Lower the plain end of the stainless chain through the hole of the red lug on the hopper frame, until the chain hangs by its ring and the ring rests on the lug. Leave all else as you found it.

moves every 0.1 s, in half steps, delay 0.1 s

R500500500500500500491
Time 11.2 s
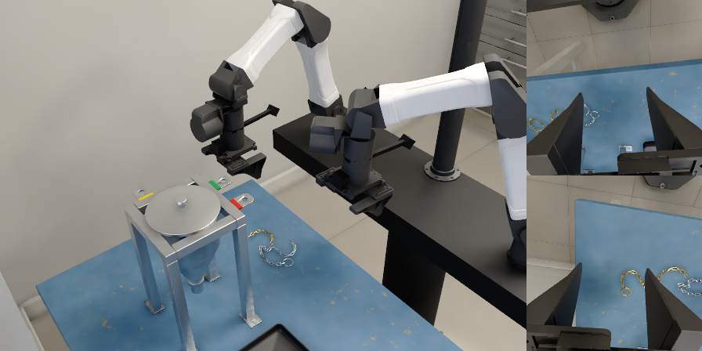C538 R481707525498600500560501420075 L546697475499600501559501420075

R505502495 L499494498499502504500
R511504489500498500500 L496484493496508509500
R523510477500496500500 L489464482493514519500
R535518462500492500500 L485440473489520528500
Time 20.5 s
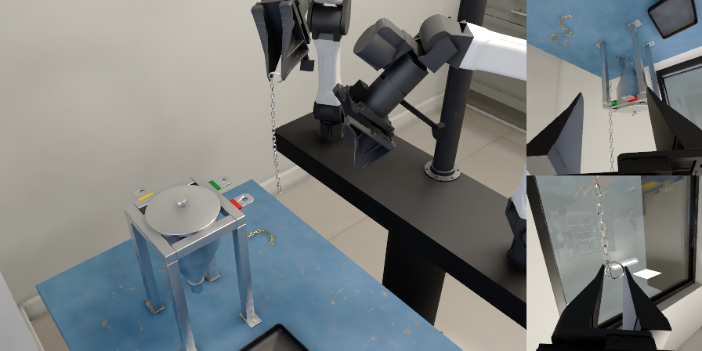C538 R497606458467519408589473463023 L533652455438578492512500401075

R450444451476506513500
R454456459478506510500
R464470464482506509500
R469480469486504508500
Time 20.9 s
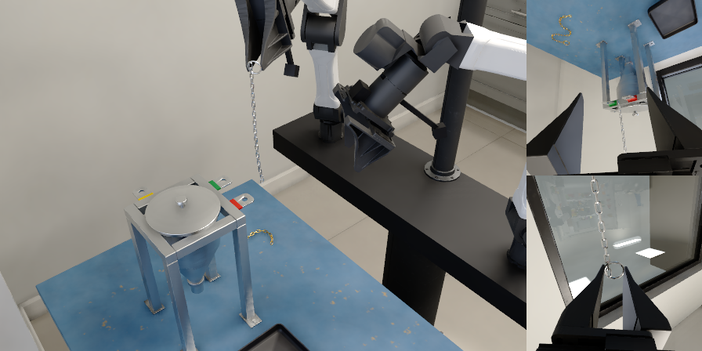C538 R489599450463506407589473463023 L533652455438578492512500401075

R472486474489504507500
R476490481
R482490488
R488492493
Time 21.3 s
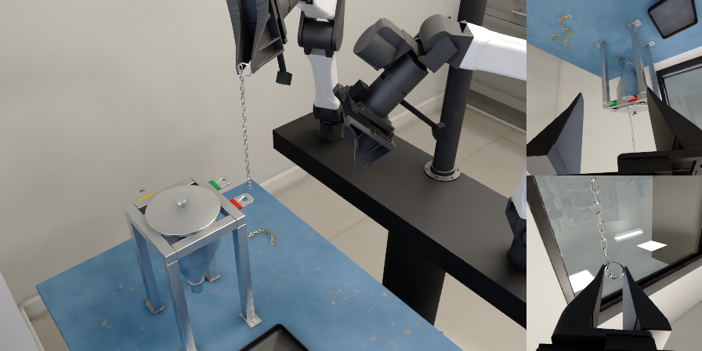C538 R486598446462502407589473463023 L533652455438578492512500401075

R489496497497502503500
hold
hold
hold
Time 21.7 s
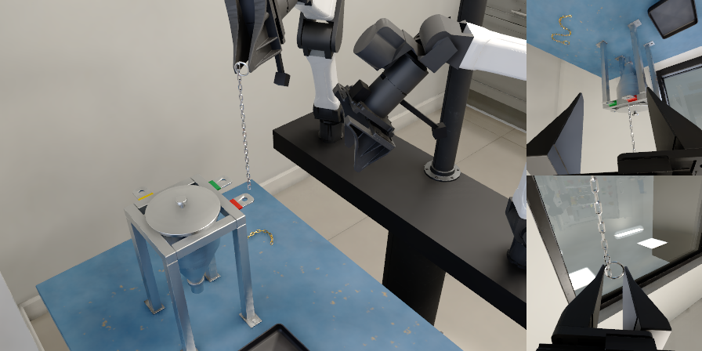C538 R486597446462500407589473463023 L533652455438578492512500401075

hold
hold
hold
hold
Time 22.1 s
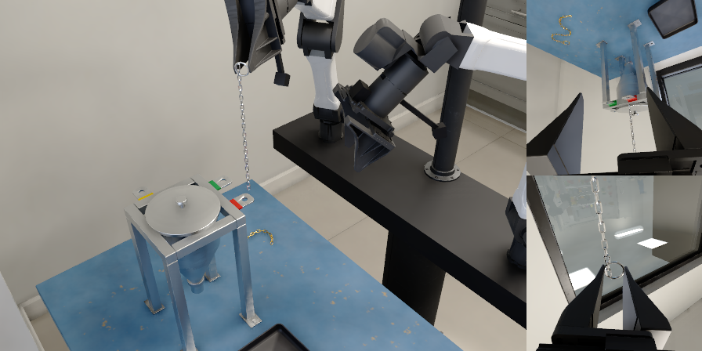C538 R486597446462501408589473463023 L533652455438578492512500401075

hold
hold
hold
hold
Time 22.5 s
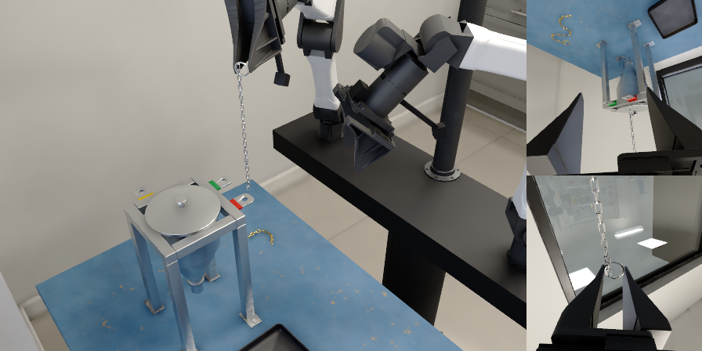C538 R486597446462501408589473463023 L533652455438578492512500401075

hold
hold
hold
hold
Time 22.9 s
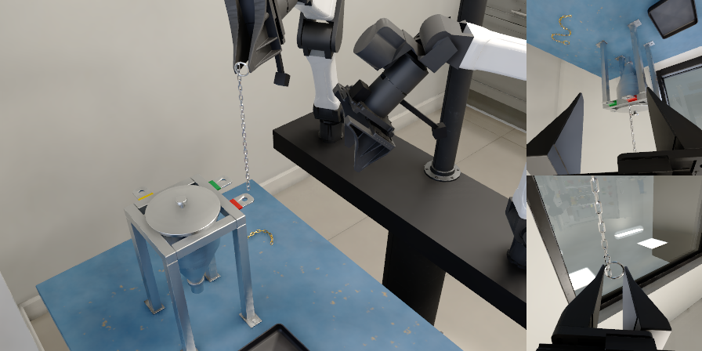C538 R486597446462501408589473463023 L533652455438578492512500401075

hold
hold
hold
hold
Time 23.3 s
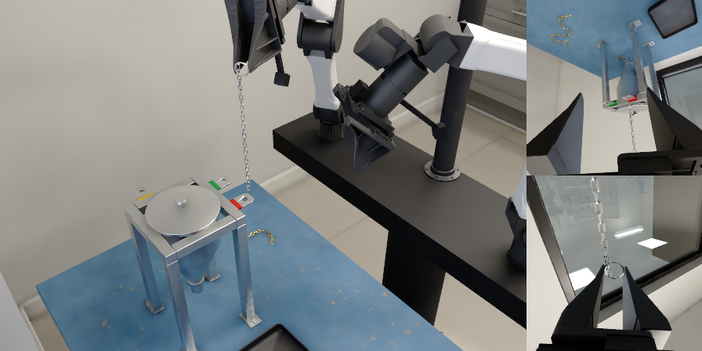C538 R486597446462501408589473463023 L533652455438578492512500401075

hold
hold
R492500500
R490502501
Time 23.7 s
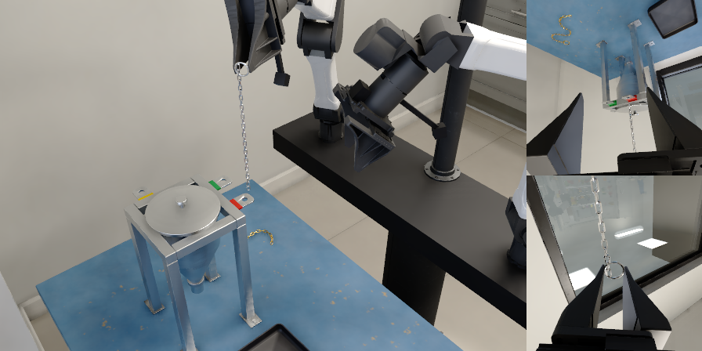C538 R486597446462501408589473463023 L533652455438578492512500401075

R490502503499500502500
R491498506
R494490510
R497482513
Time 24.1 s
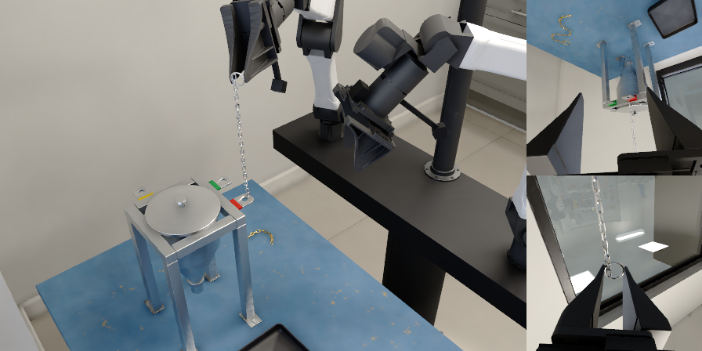C538 R484602445462503408589473462023 L533652455438578492512500401075

R500476515491498505500
R500476515
hold
R501480510
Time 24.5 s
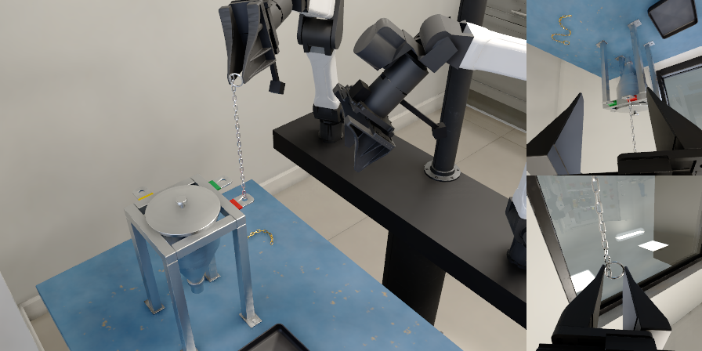C538 R483601446462501408589473463023 L533652455438578492512500401075

hold
hold
hold
hold
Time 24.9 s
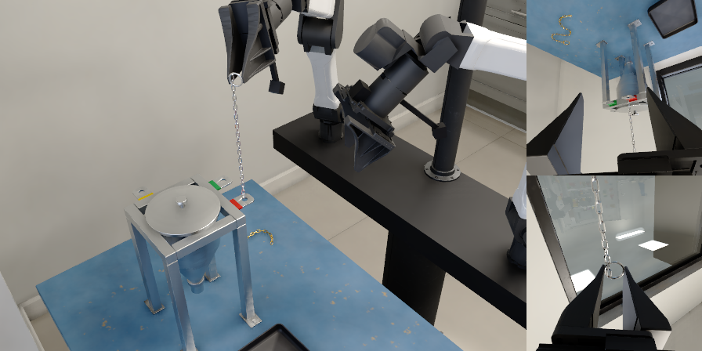C538 R483601446462501408589473463023 L533652455438578492512500401075

hold
hold
hold
hold
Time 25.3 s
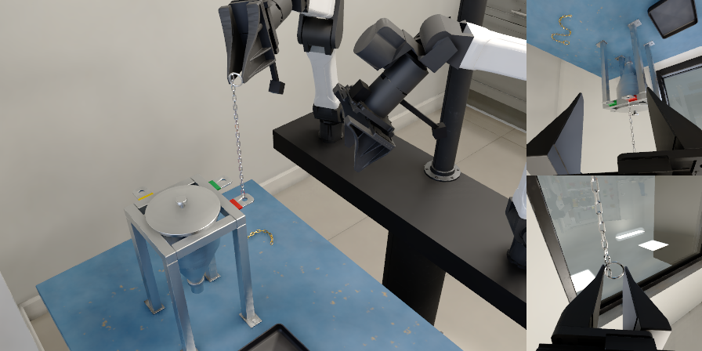C538 R483601446462501408589473463023 L533652455438578492512500401075

hold
hold
hold
R506480507
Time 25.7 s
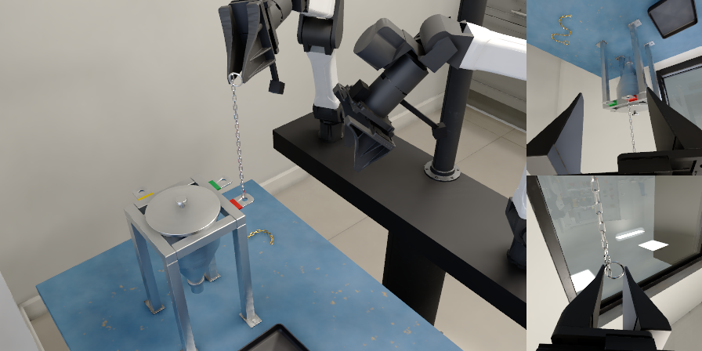C538 R483601446462501408589473463023 L533652455438578492512500401075

R510480506
R508480508
R508480508495500503500
hold
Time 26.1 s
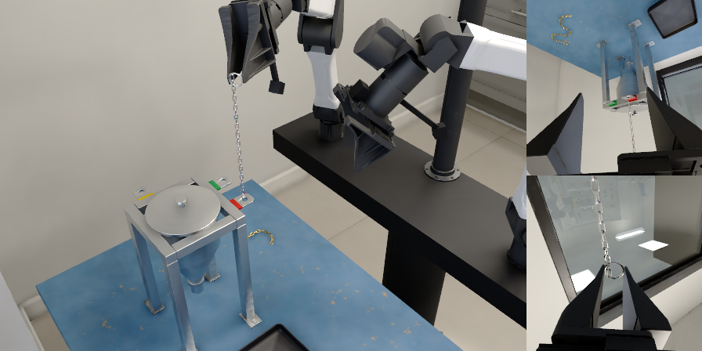C538 R484601446462501408589473463023 L533652455438578492512500401075

hold
R508480506
R508482508
R508488508
